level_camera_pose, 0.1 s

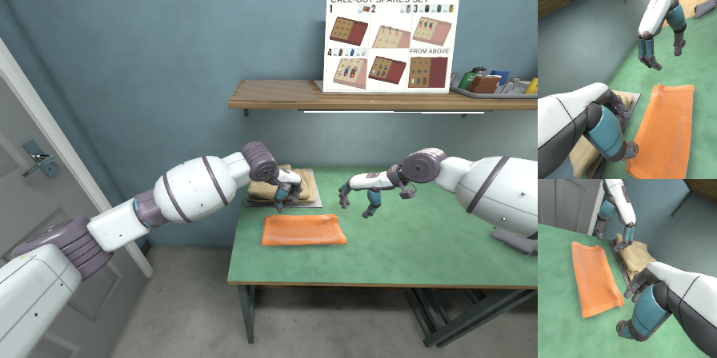R 302 507 501, 0 100 0, -73 0 68, 52, tips 21 22 153, 30 94 154, 6 94 155. L 65 508 528, 0 100 0, -67 0 -74, 52, tips 21 -22 153, 30 -94 155, 6 -94 155. Base. Head 0 37. Camera 1403, 0 60 80, 100 0 0
R576627375500600500427500568052t500500500i500500500m500500500 L516627382500600500433500426052t500500500i500500500m500500500 B500500500 E500500

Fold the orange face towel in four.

R576627373500600500423500564052m500499500 L519627382500600500428500430052
